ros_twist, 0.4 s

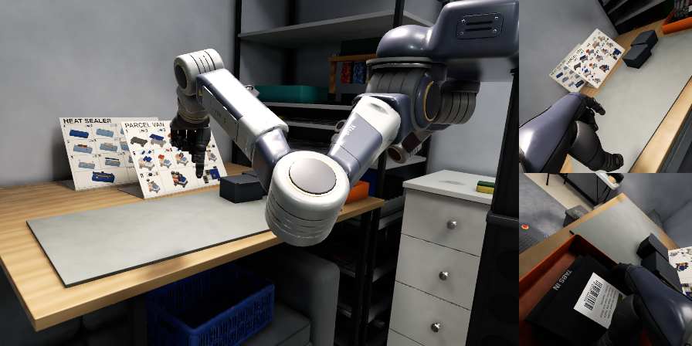R 510 -427 50, -2 0 -100, 12 99 0, 96, tips 16 -25 116, 22 119 116, 4 117 118, -12 117 115, -29 112 97. L 466 329 221, 14 -10 -99, -80 57 -17, 50, tips 15 -2 124, 15 -91 125, 6 -43 74, -10 -40 66, -21 -39 59. Base. Camera -106 856 363, 59 -78 -20, -79 -61 4

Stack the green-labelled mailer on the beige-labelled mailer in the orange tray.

right_twist: {linear: {x: -0.001, y: 0.001, z: -0.009}, angular: {x: 0.00, y: 0.00, z: 0.00}}
right_gripper: {position: 0.096}
right_thumb: {thumb_x: 0.000, thumb_y: 0.000, thumb_z: 0.000}
right_index: {index_x: -0.001, index_y: -0.003, index_z: 0.002}
right_middle: {middle_x: 0.002, middle_y: -0.003, middle_z: 0.003}
right_ring: {ring_x: 0.003, ring_y: -0.005, ring_z: 0.003}
right_little: {little_x: 0.000, little_y: 0.000, little_z: 0.000}
left_twist: {linear: {x: -0.001, y: 0.001, z: 0.000}, angular: {x: 0.00, y: 0.00, z: 0.00}}
left_gripper: {position: 0.050}
left_thumb: {thumb_x: 0.000, thumb_y: 0.000, thumb_z: 0.000}
left_index: {index_x: 0.000, index_y: 0.000, index_z: 0.000}
left_middle: {middle_x: 0.000, middle_y: 0.000, middle_z: 0.000}
left_ring: {ring_x: 0.000, ring_y: 0.000, ring_z: 0.000}
left_little: {little_x: 0.000, little_y: 0.000, little_z: 0.000}
cmd_vel: {linear: {x: 0.000, y: 0.000}, angular: {z: 0.000}}
